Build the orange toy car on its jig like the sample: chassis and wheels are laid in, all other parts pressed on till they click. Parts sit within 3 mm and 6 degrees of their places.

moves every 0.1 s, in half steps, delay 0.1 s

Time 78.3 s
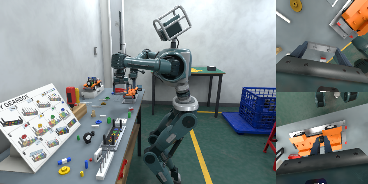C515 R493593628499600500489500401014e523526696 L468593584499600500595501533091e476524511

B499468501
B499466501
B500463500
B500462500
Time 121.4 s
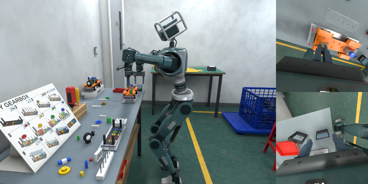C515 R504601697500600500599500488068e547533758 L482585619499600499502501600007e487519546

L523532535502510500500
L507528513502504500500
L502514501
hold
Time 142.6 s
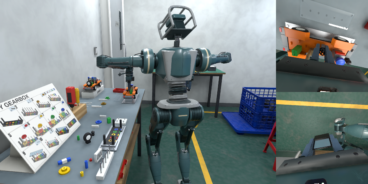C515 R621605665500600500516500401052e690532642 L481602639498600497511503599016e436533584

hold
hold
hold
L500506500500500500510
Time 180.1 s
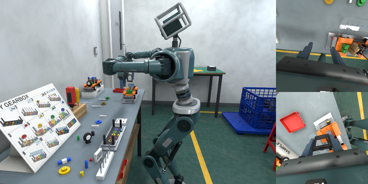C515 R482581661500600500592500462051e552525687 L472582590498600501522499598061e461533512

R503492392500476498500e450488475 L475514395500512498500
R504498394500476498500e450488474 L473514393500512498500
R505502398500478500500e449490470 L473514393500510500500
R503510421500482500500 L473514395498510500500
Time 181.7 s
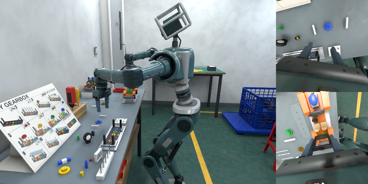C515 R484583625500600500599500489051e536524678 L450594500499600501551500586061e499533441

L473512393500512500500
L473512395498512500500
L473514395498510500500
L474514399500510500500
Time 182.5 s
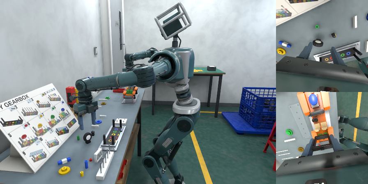C515 R484583625500600500599500489051e536524678 L439600455500600501565500576061e510531436

L497512495
hold
hold
hold
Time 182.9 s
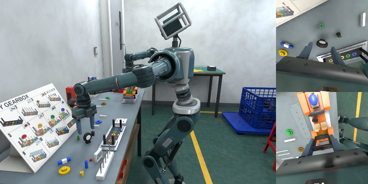C515 R484583625500600500599500489051e536524678 L438603452500600500566500575061e509531436

hold
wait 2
R500514500 L504514499500496502500
R502528501 L505526497500492502500
R502536501 L505534497
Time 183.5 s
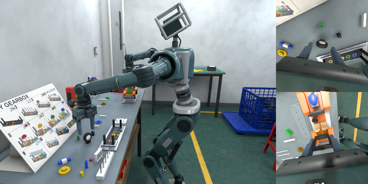C515 R484585625501600500599500489051e536524678 L438605452499600500564501577061e510531436

R500538502 L502536500
R500542500 L500532500
R500538500 L500524500500500500460
R500532500 L502512500500500500460
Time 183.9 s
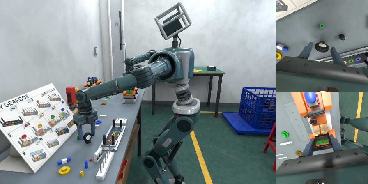C515 R484593625501600500599499489051e536528678 L439612452499600500563501578061e509532436

R500524500 L500504500500500500460
R500516500 L500500500500500500460
R500510500 L500500500500500500490
R500506500 L500500500500500500490
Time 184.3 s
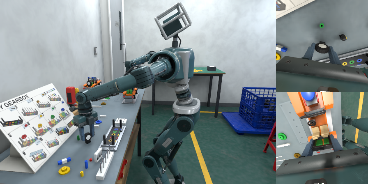C515 R484597625500600500599500489051e535531678 L439613452499600500563501578044e508532436

R500506500 L500500500500500500490
R500506500
R500506500
hold
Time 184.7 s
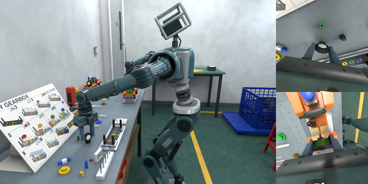C515 R484598625500600500599500489051e535531678 L439613452499600500563501578044e508532436

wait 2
R500510500
R500518500
R500526500
R500534500
R500534500
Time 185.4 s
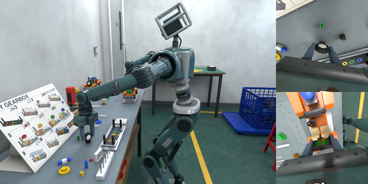C515 R484599625500600501599500489051e535532678 L439613452499600500563501578044e508532436

hold
hold
R502532500
R502520500
R500508500
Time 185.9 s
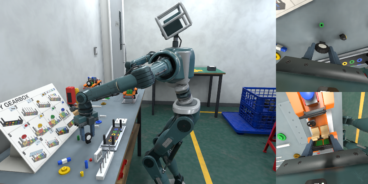C515 R484599625500600501599500489051e535532678 L439613452499600500563501578044e508532436

R500504500
hold
hold
R500504500500500500510
R500504500500500500506
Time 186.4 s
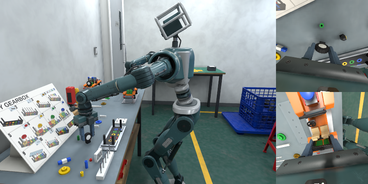C515 R484599625500600500599500489051e535532678 L439613452499600500563501578044e508532436

hold
hold
R502496500 L500496502
R500472500 L502476508
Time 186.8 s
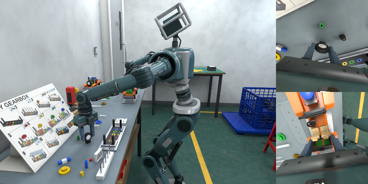C515 R484599625500600500599500489057e535532678 L439613452499600500563501578044e508532436

R500440500 L505454519500504500500
R500410500e507452502 L515452552500510500500
R502402510 L524464585500516500500
R515426542 L528476602500518500500
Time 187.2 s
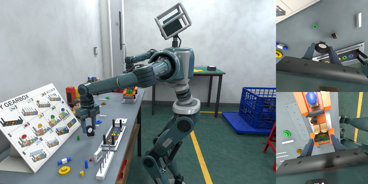C515 R484585625500600500599500489057e536527679 L441604460499600500567501575044e510531436

R530462577 L529484606500518498500
R540488599 L530486608501520498500
R541500605 L532486608502520500500
R542504607501500498500 L531486606502518500500
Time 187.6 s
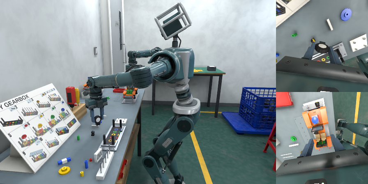C515 R490578641500600500599500489057e548523685 L447601482499600500576501564044e507532437

R541502605 L531486606500518500500
R539502606e581504519 L529486606500520498500e444512533
R539502606 L529486606500520498500
R538504602 L529486606502520500500
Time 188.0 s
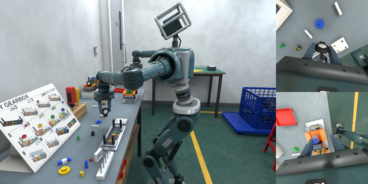C515 R499578664500600500599500489057e566525691 L453598504499600500585501553044e498535442

R536506592 L531488606502520500500
R525514564 L529486604500518500500
R513524534 L529486606500518500500e431512576
R505520511 L529486606500518500500e434510581
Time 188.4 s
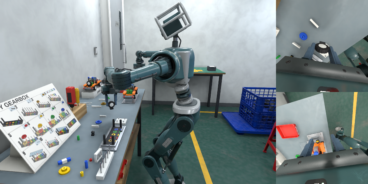C515 R505580680500600500599500489057e579527692 L459595527499600500591501541044e484539453

L529486606502520500500e438508590
R500500500 L529486606502520500500e444506595
L531486604500520500500
L529486604500518500500
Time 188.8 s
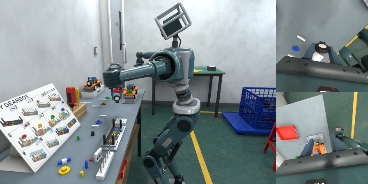C515 R506582681501600500599499489057e579528692 L465592549499600500596501528044e471540472

L529486604500518500500
L529486604500518500500
L529486606502520500500
L529486606502520500500
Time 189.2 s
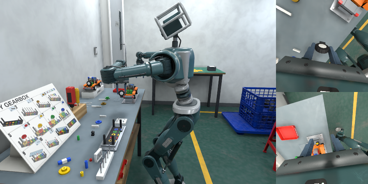C515 R506582681501600501599499489057e579528692 L471589569499600499599501516044e463541495

L529486606502520500500
L529486606500518500500
L529486606500518500500
L530486602502518500500
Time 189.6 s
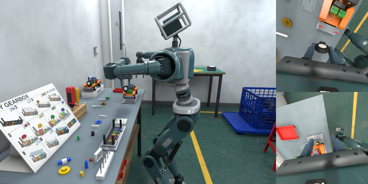C515 R506582681501600501599499489057e579528692 L477586594500600499600500500044e462539518

L526490593502518501500
L516504564502512501500
L509516535
L503516512502502500500
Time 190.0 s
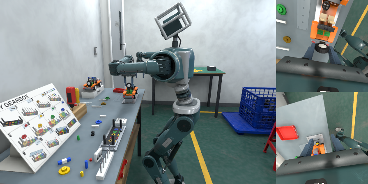C515 R506582681501600500599499489057e579528692 L482585611499600500599501490044e467538537

hold
hold
hold
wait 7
L497512503498500500500
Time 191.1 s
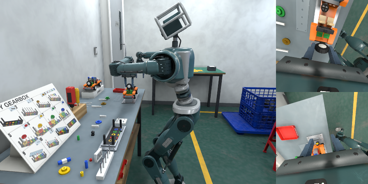C515 R506582681501600500599499489057e579528692 L482586611500600500599500489044e468539538

L495526505
L497536503
L500536500
L500530500
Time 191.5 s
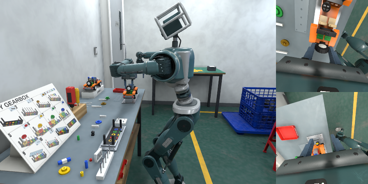C515 R506582681501600500599499489057e579528692 L482591612499600499599501489044e468540539

L500522500
L500516500
L500510500
L500508500
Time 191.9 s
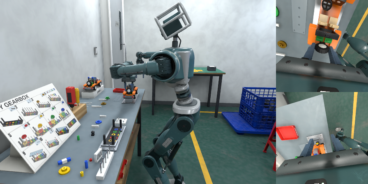C515 R506582681501600500599499489057e579528692 L482596612499600500599501489044e469543539

L500506500
L500506500
L500506500
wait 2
L500512500
L500520500
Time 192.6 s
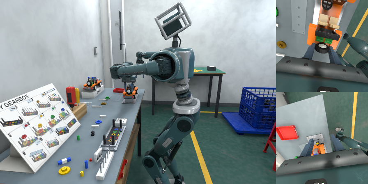C515 R506582681501600500599499489057e579528692 L482597612499600500599501489044e469544539

L500528500
L500534500
L500534500
hold
hold
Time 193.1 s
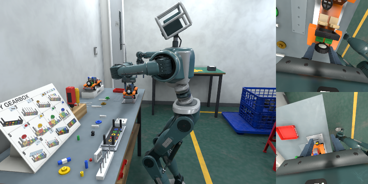C515 R506582681500600501599500489057e579528692 L482598612499600500599501489044e469544538

L500530500
L500518500
L500506500
L500504500
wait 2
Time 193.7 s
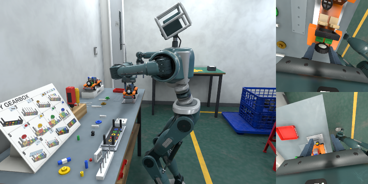C515 R506582681501600500599499489057e579528692 L482598612499600500599501489044e469544538

hold
L500504500500500500514
hold
hold
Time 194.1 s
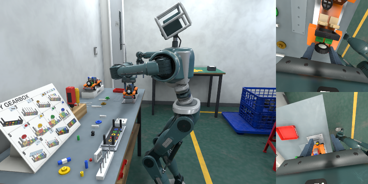C515 R506582681501600500599499489057e579528692 L482598612499600500599501489052e469544538

hold
R501498498 L500496500
R510488483 L500482500
R519478462500500500473 L500464500
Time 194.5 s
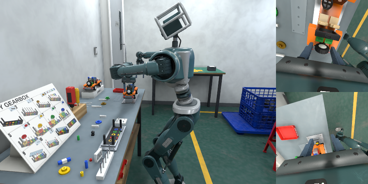C515 R506582680501600500599499489057e579528692 L482597612499600500599501489058e469544538

R533480436 L500448500
R540492424 L500444500498500499472
R534504438 L500458500
R520514464 L500476500500500500500
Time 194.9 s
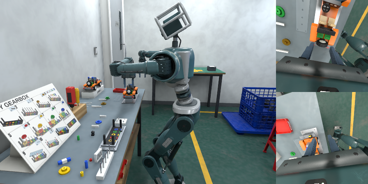C515 R512578669500600501599500489039e583528692 L482588612499600500599501489053e468539539

R508512483
L500498500
hold
hold
B500502503
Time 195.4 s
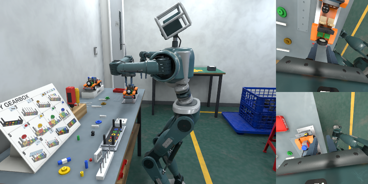C515 R514580664501600501599499489030e583528692 L482585612499600500599501489030e468537539

B499507511
B498515522
B497523533
B496529541
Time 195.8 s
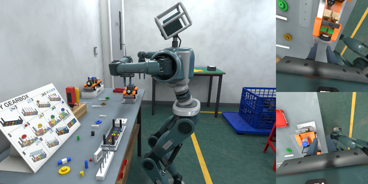C515 R511580660501600500600499492030e579528690 L480585607499600499600501492030e468537533

B495532546
R500500500 B494532546
B495531545
B496527540
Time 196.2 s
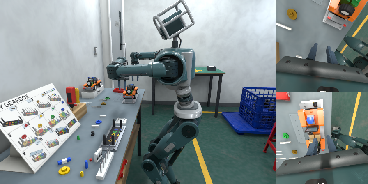C515 R494580635501600501600499507030e559528677 L471585578499600500600501507030e469537507

B497521531
B498514520
B499506509
B500504508
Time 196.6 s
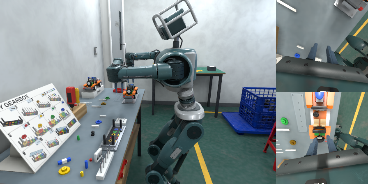C515 R486580621501600501599499514030e546528666 L468585562499600500599501514030e473537488

B501510515
B502519527
B503526537
B503530543
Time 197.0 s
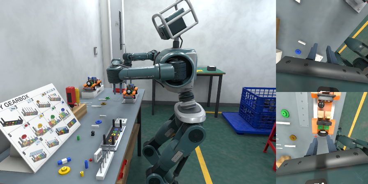C515 R480580611501600500598499520030e539528660 L465585551499600499598501520030e474537480

B503533546
B503533547
B503530543
B503525536
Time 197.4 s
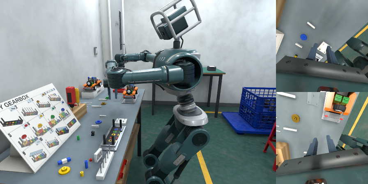C515 R468580585501600501594499533030e520528642 L461585524499600499594501533030e479537455

B502518526
B501510515
hold
hold
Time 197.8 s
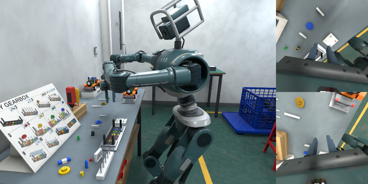C515 R463580571501600501592499539030e509528630 L460585510500600500592501539030e484537440

hold
hold
hold
R496494483500494500500 L494494483500506500500
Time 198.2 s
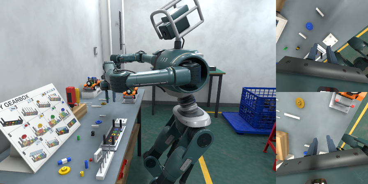C515 R463580572500600501592499539030e509528630 L460585511500600499592501539030e484537440

R492490461500488500500 L486490462500516500500
R485502432500478500500 L475500434500526500500
R480522412500470500500 L466516416500534500500
R477532403500468500500 L462528407500538500500
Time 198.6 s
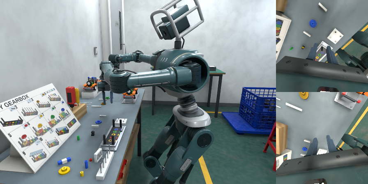C515 R461580562500600501587499550030e502527626 L456585501499600499596501526030e485537434

R479532400500468500500 L463530404500538500500
R479530402498466500500e427504424 L465528404500538500500
R479530400498466500500e432500418 L463526402500540500500
R479530400498466500500 L461526405500540500500
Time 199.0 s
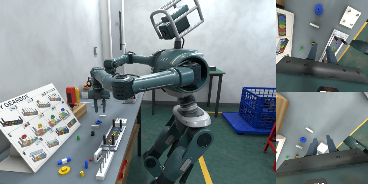C515 R457586543500600501574499567030e486528612 L450590483499600499600501502030e489539419

R479532400500466500500 L463528404500538500500
R477530401500468500500 L463528404500538500500
R477530401498468500500 L463528404500540500500
R479530400498466500500 L461528403500540502500
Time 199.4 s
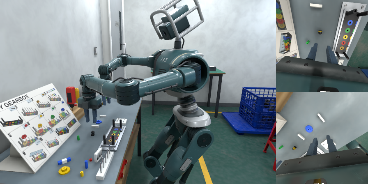C515 R451593520501600501554499584030e474530593 L441596460500600500596500471030e494541409

R479530400498466500500 L461528403500540502500
R477530401499468502500 L463526404500538500500
R477530401499468502500 L464526406498538500500
R479530402498466500500 L464526406498540500500
